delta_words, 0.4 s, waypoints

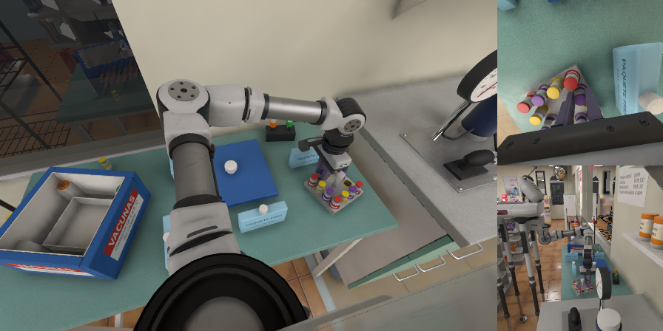R 229 550 401, 0 100 -1, -30 1 95, 20. Base. Head -16 52. Camera 598, 0 79 62, 100 0 0

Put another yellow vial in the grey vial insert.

R left 1 up 3 tipaway 0 open 11 B500500500
